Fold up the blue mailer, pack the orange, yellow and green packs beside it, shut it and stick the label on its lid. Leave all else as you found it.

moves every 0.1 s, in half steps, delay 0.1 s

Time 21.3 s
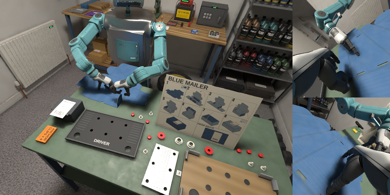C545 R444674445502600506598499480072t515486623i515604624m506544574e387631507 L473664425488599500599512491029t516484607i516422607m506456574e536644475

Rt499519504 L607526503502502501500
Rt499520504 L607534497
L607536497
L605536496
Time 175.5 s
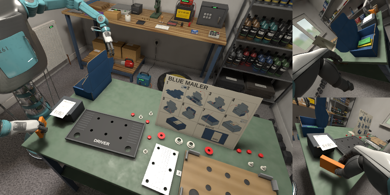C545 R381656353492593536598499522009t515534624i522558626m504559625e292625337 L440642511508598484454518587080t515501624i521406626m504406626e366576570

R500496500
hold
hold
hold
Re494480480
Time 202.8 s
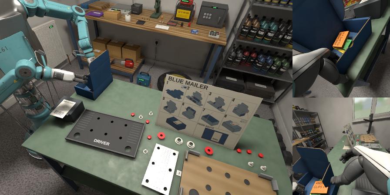C545 R415625412525568569594500466060t515509624i521584625m504584625e326626351 L414671476483598504426484565041t515477624i522415627m504426627e380595555

R414530544474490512500e486504496 L502436501i500502500m500488502
R440540540474496514500 L501410498i499514499m500505498
R489558534472508513500 L498404499502500501500i499517499m500512497
R530570531468518512500 L506404492498500495500m500513497
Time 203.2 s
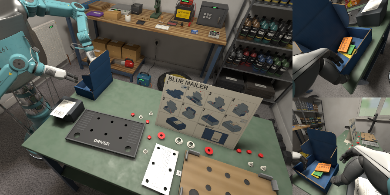C545 R403635420517582554594502467060t515509624i521584625m504584625e326628354 L414655476482598505426483565039t515477624i522424626m504421628e380588557

R542574528468520512500 L516404474489502486500e504468506
R537570524471518511500 L522402462483502479500
R528566520476516509500 L525402456482504476500m500502499
R520558514485512504500 L525402454483504475500
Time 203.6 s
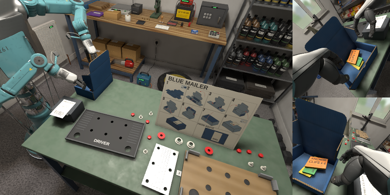C545 R411650424516593533589501454060t515509624i521584625m504584625e335629367 L419634469495600495426500567033t515477624i521429626m504429626e382583558

R510550507493504501500 L525402454481504474500
R502540501e494504499 L526408453480502476500
R498528499500500500500 L531416448480502476500
R498528499 L540430437480504476500
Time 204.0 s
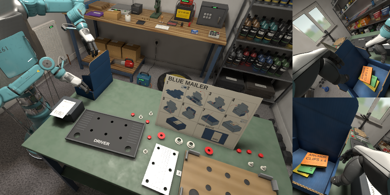C545 R412656425517594531588500452060t517509624i521584625m504584625e334630369 L425614458514597482429522567032t515477624i521429626m504430625e385581555

L549448426481504474500
L549464426484502477500e539514448
Rt497501501 L542474438487502481500
Rt497502501 L528482458491502487500
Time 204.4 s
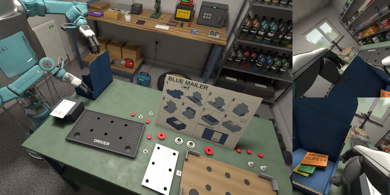C545 R412657425515594532588502453061t517508624i521584625m504584625e335630369 L435604443529591471436541565032t515477624i521429626m504430625e393584544

Rt496502501 L513492482
hold
Rt496502500
hold
Rt495503500
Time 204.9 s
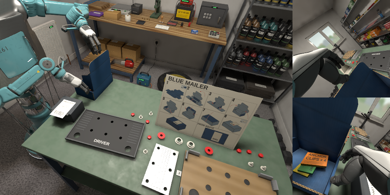C545 R412657425515594532588502453060t517508624i521584625m504584625e335630369 L437603441531590469437544564032t515477624i521429626m504430625e394585543

L504506502t500498500i500504500m500503500
L503526503t500496500i500506500m500505500
L505546504502498501500t500496500i500506500
Rt495503501 L505556504t500496500i500507500m500505500
L504556502501498503500t500496500i500507500m500505500
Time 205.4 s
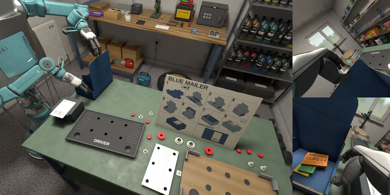C545 R412656425515594532588502453060t516509624i521584625m504584625e335630369 L437609441531590470437544564024t515473624i521435626m504434625e393588543

Rt494503500 L504536502t500496500i500507500m500505500
Rt494503500 L502514501t500496500i500507499m500505500
L502504501t500496500i500507499m500505500
Lt500496500i500506500m500505500
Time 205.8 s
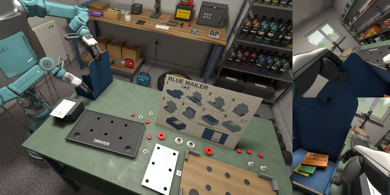C545 R412656425515594532588502453060t516509625i521584625m504584625e335630369 L437615441530590470436543564012t516469624i521443626m504440625e392590543

Lt500496500i500505500m500505500
Lt499500500i499500500m500505500
L501502503494500495500m500505500
Rt494503500 L500502504488500488500t500489497i499509497m501502498
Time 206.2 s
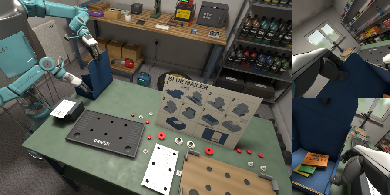C545 R412656425515594532588502453060t516509625i521584625m504584625e335630369 L437615441531590470436543563007t515468625i521446626m504446626e392591544

L497504505481500480500t502479493i499515494m501504497
Rt494504499 L496506505474500475500t503472489i498521491m501506496
L492506507471500471500i498519491m500505497
L490508508471500471500
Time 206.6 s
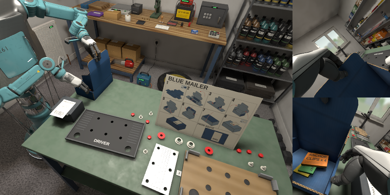C545 R412656425515593532588502453060t515509624i521584625m504584625e335630369 L436616442544579457444561555000t516465624i522448625m505452622e384599549

L488508508471500471500i497519491
Rt494503500 L486510507470502469500t502474489e436572506
L483510508470502469500
L483512508470502469500
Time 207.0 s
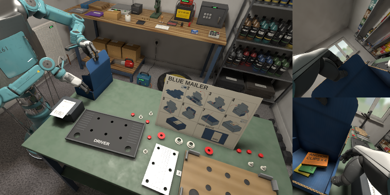C545 R412656425515594532588502453060t515509624i521584625m504584625e335630369 L433617443558558443458581541000t515464624i521448625m504452622e371613550

L486512507476500476500
Rt494503501 L489510506482500481500
L491510505485500484500
L497522507489496491500
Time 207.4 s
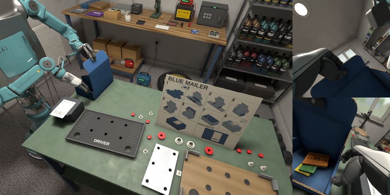C545 R412656425515593532588502453060t515509624i521584625m504584625e335630369 L429618445565539435472592528000t514464624i521448625m504451622e351632542

L497526507491496491500
L490532507487500485500t502479491i498520491m501506497e537466539
L486548507485504484500
L490562502492504490500t501482492i498522490m501509496
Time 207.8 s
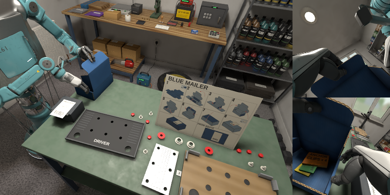C545 R412656425515593532588502453059t515510625i521584625m504584625e335630369 L427623446569528433480596519000t516460623i522447626m505448623e351630544

L501562498
Rt494502499 L506544496t502479491i497518492
Lt503477490i498519491m499508497
hold
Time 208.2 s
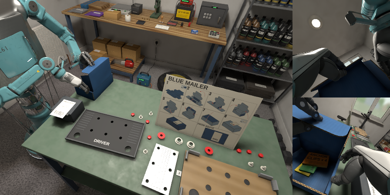C545 R412656425515593532588502453059t515510625i521584625m504584625e335630369 L426629447570521432485598515001t515461623i522446626m506444626e354629544

Rt494501500
hold
L503522497t502488495i498512495m499507497
L498522499506502507500t500499500i500501500m500501500
L494520499507504508500t500501500i500499500m501500500
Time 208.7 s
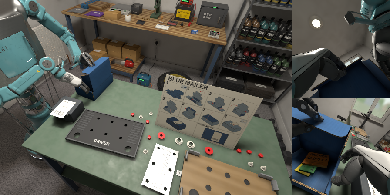C545 R412656425515593532588502453059t515510624i521584625m504584625e335630369 L426630447570521431485598515002t514460623i521445627m505442626e354629544

Rt494501500 L492516498t500502500i501500499m501500499
L495516497506502507500t500502500i500500499m500501499
L502524496507502508500t501502500i500496500m500500499
L506532496509502509500t501508500i500490497m500496498
